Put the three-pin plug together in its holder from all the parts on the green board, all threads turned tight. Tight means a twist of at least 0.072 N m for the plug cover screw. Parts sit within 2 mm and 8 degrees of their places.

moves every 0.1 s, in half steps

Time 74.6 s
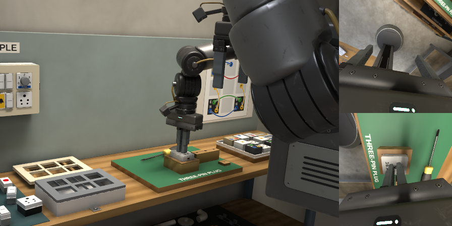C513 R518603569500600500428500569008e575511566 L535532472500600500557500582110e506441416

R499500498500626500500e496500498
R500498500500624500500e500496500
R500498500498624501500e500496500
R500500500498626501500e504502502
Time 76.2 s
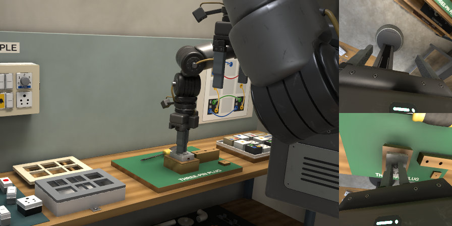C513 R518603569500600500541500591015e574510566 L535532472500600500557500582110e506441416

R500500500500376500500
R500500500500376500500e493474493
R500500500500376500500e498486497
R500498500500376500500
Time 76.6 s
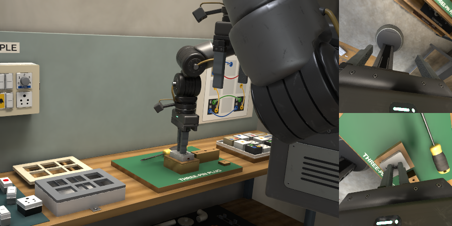C513 R518603569500600500458500591015e573506565 L535532472500600500557500582110e506441416

R500498500500374500500e499494498
R500498500501376502500
R500500500501376502500e505506504
R502500499500376500500
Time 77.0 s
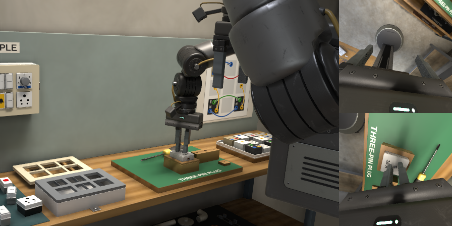C513 R518603569500600500403500526015e573505565 L535532472500600500557500582110e506441416

R502500499502378499500e501506502
R499498498502376499500
R500500500500374500500e500500500
R500500500500374500500e500500500
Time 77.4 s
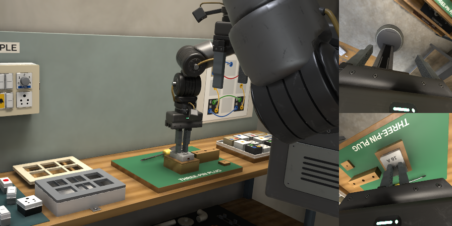C513 R518603569500600500417500444015e572505564 L535532472500600500557500582110e506441416

R500500500500376500500
R500498500500376500500e504502502
R500498500500376500500
R502502499500376500500e505508504
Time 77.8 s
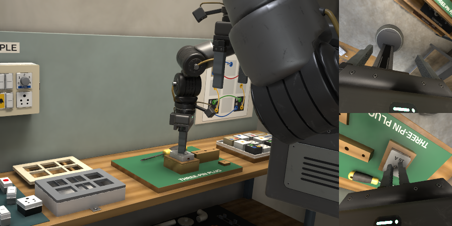C513 R518603569500600500489500401015e573505565 L535532472500600500557500582110e506441416

R499498498500376500500
R500500500500376500500e500500500
R498498501500374500500e500500500
R500500500500376500500
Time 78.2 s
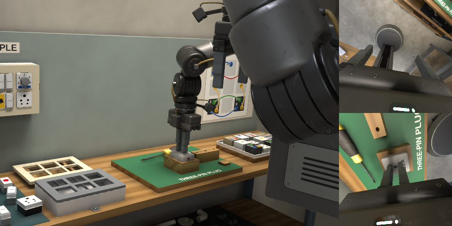C513 R518603569500600500568500427015e573505565 L535532472500600500557500582110e506441416

R500500500500376500500e498490497
R500500500500392500485
R502500499500472500500
R500498500500560500500
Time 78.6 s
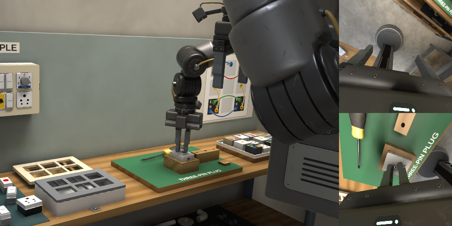C513 R518603569500600500593500464009e572503564 L535532472500600500557500582110e506441416

R500500500500612500500
R500500500500624500500
R500500500500626500500
R500500500500626500500
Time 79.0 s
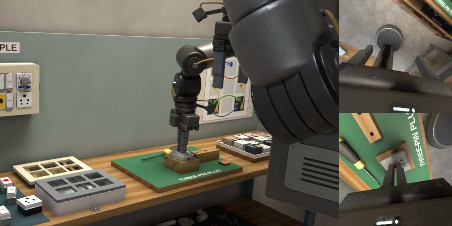C513 R518603569500600500534500406008e574508566 L535532472500600500557500582110e506441416

R500500500500626500500
R500500500500624500500e501510502
R500500500500622500500e500500500
R500500500500624500500e500496500
